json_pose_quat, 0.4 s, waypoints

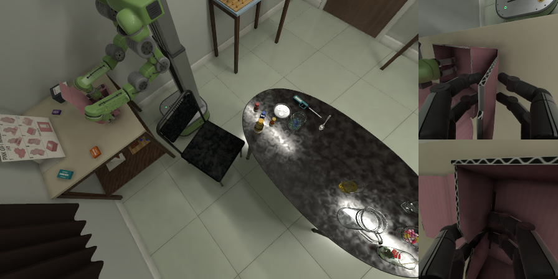R 518 -132 16, 3 -24 -97, -5 97 -24, 0, tips 19 -7 146, 18 6 144, -18 5 144, -18 -7 146. L 509 123 115, -1 -55 -83, 3 83 -55, 22, tips 19 22 144, 18 -16 143, -18 -16 143, -18 21 144. Base. Camera 208 1085 1092, -12 -34 -93, -79 60 -13
{"right": {"position": [0.518, -0.132, 0.016], "rotation": [0.010, -0.028, 0.992, -0.123], "gripper": 0.000, "thumb": [0.019, -0.007, 0.146], "index": [0.018, 0.006, 0.144], "middle": [-0.018, 0.005, 0.144], "ring": [-0.018, -0.007, 0.146]}, "left": {"position": [0.509, 0.123, 0.115], "rotation": [0.003, -0.016, -0.957, 0.290], "gripper": 0.022, "thumb": [0.019, 0.022, 0.144], "index": [0.018, -0.016, 0.143], "middle": [-0.018, -0.016, 0.143], "ring": [-0.018, 0.021, 0.144]}, "base": [0.000, 0.000, 0.000]}

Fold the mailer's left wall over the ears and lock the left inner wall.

{"right": {"position": [0.516, -0.132, 0.008], "rotation": [0.005, -0.031, 0.991, -0.129], "thumb": [0.019, 0.022, 0.127], "index": [0.018, -0.033, 0.116], "middle": [-0.018, -0.033, 0.115], "ring": [-0.018, 0.035, 0.114]}, "left": {"position": [0.513, 0.210, 0.137], "rotation": [0.006, -0.017, -0.958, 0.286], "gripper": 0.037, "thumb": [0.019, 0.027, 0.147], "index": [0.018, -0.028, 0.147], "middle": [-0.018, -0.028, 0.147], "ring": [-0.018, 0.030, 0.147]}}
